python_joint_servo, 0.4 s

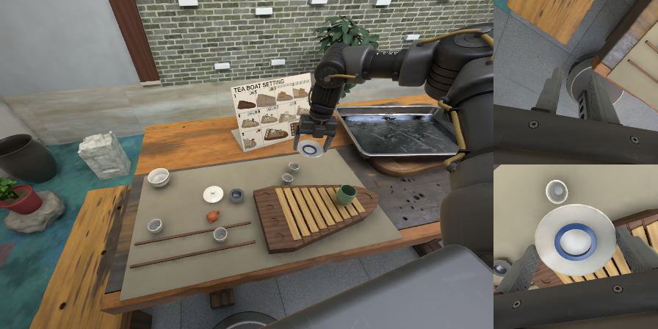R joints 110 44 -122 87 -73 15 -25, 560 -410 190, 0 0 -100, -40 -92 0, 95. L joints 137 62 -133 125 -78 17 -19, 401 430 259, 0 -1 -100, 24 -97 1, 32. Torso joints 743. Base. Head -18 46. Camera 127 -24 659, 65 -22 -72, -32 -95 0
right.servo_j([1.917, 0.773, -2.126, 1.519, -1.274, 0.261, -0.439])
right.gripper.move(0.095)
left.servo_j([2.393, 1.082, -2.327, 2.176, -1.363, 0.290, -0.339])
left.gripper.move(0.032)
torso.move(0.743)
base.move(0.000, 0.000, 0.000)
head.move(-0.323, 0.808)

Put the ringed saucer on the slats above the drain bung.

right.servo_j([1.918, 0.778, -2.125, 1.522, -1.276, 0.260, -0.433])
right.gripper.move(0.089)
left.servo_j([2.392, 1.080, -2.326, 2.177, -1.363, 0.290, -0.338])
base.move(0.000, 0.000, -0.238)
head.move(-0.324, 0.808)
